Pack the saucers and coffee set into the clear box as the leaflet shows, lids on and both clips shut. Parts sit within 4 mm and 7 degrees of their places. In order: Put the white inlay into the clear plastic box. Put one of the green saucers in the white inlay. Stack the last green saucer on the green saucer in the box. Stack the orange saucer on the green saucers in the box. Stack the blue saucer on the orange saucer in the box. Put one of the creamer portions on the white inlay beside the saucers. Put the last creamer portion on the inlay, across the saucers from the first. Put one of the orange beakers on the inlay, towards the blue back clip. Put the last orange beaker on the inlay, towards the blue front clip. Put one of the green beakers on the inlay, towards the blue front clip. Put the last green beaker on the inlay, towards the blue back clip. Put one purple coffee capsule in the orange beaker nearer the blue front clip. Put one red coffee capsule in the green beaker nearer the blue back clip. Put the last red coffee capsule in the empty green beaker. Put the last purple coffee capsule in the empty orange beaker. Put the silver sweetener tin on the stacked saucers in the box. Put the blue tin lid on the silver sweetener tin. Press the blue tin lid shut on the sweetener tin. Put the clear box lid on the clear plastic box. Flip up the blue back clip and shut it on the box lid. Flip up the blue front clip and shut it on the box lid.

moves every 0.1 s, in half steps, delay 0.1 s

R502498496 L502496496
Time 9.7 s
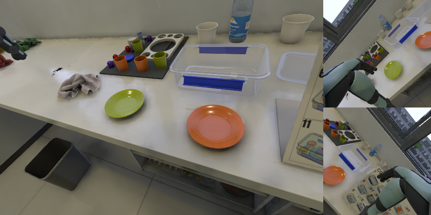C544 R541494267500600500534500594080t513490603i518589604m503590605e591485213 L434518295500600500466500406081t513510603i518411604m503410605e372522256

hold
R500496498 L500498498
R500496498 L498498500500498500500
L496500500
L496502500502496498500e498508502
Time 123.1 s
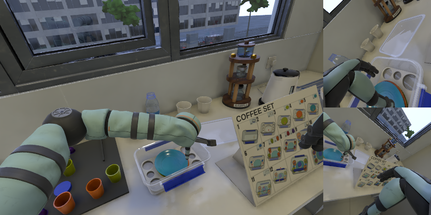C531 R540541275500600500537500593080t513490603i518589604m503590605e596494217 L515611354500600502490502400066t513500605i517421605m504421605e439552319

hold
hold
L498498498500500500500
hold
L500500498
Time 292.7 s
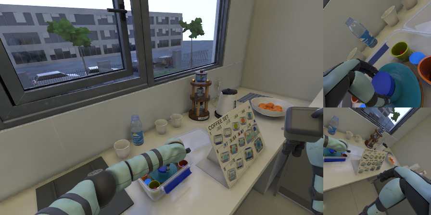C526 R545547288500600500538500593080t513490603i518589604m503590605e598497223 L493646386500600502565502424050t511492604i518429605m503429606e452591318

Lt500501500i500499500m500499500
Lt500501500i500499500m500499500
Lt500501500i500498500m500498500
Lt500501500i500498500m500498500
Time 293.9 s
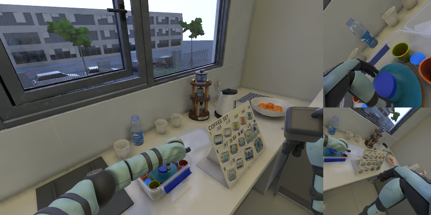C526 R545547288500600500538500593080t513490603i518589604m503590605e598497223 L493643386500600502565502424067t512501604i518421605m503421606e451591318

L502474498
L500482498
hold
hold
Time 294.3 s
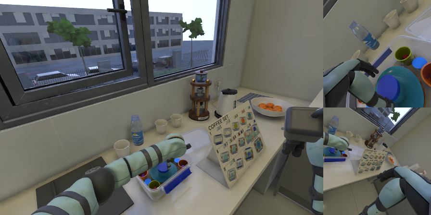C526 R545547288500600500538500593080t513490603i518589604m503590605e598497223 L494640386500600502565502424067t512501604i518421605m503421606e451590318

hold
Lt500494500i500505500m500505499
Lt500488500i500511500m500511499
Lt500487500i500511500m500512500
Lt500488500i500511500m500511500
Lt500494500i500503500m500502500
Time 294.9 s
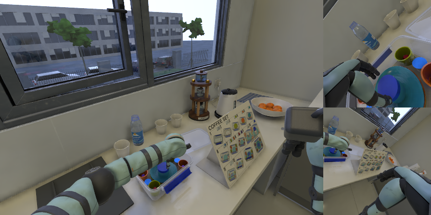C526 R545547288500600500538500593080t513490603i518589604m503590605e598497223 L494640386500600502565502424045t513489604i517432606m503432605e451590318

Lt500501500i500502500m500501500
Lt500501500i500501500
Lt501491499i500508499m500505500
Lt500498500i500502500m500502500
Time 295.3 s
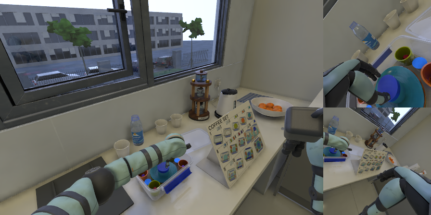C526 R545547288500600500538500593080t513490603i518589604m503590605e598497223 L494640386500600502565502424039t513487604i517436606m503434605e451590318

Lt500494499i500504499m500502499
L500502498t500502500i500498500m500501500
L500510498
L500512498
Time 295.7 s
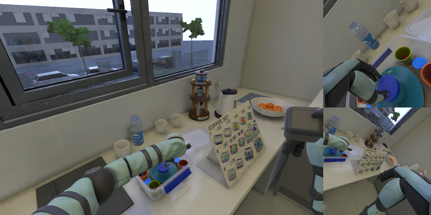C526 R545547288500600500538500593080t513490603i518589604m503590605e598497223 L494641386500600502565501424031t513482604i517439605m503437605e452590318

L500510498
L500508496
L500506496
L498508496
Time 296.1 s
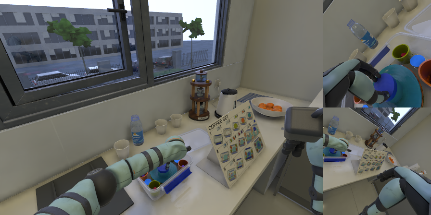C526 R545547288500600500538500593080t513490603i518589604m503590605e598497223 L494643386500600502565502424033t513483604i517438605m503438605e452591318

L498514498e502498502
L498514498e502500502
L498514498t499501501m500500501e504504498
hold
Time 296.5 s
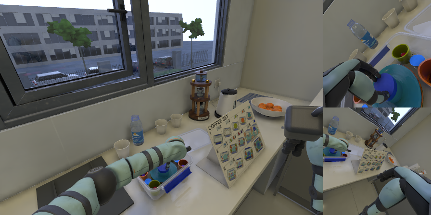C526 R545546288500600500538500593080t513490603i518589604m503590605e598497224 L494643387500600503565502424033t513483604i517438605m503438605e452590319

Lm501499501
Li501499501
L498516498
L498520498500500500500
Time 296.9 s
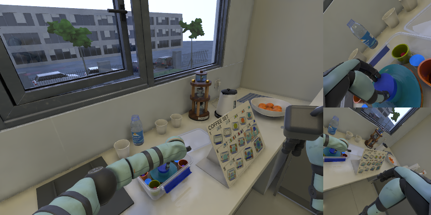C526 R545547288500600500538500593080t513490603i518589604m503590605e598497224 L494643387500600502565502424033t513483604i518438605m504438605e453590319

L498524498t499502501i500499500
L498530498
L498532498
hold
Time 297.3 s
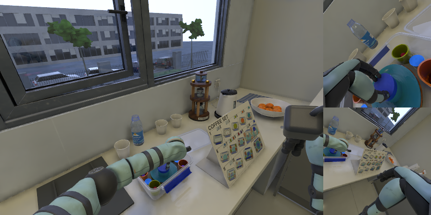C525 R545547288500600500538500593080t513490603i518589604m503590605e598498226 L494644388501600503565502424033t513483605i518437605m504437605e453590320

Lt499503500m500500501
Lt499504500
hold
L496522498
L496508498
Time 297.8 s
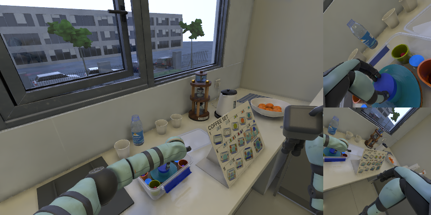C525 R545547288500600500538500593080t513490603i518589604m503590605e598497225 L494644387501600503565502424033t513483604i518438605m504437605e453590320

L496494498t499504501
L498478496
L498460494m499499501
L498446492t500499500m499500500
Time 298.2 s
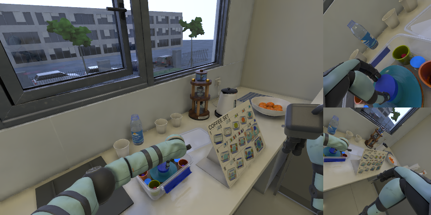C526 R545546287500600500538500593080t513490603i518589604m503590605e598497222 L494639385500600502565501424037t512487605i518437606m504437606e450589318

L498446494t501498500
L498456496t501497500m500501499
L500470498
L500486498
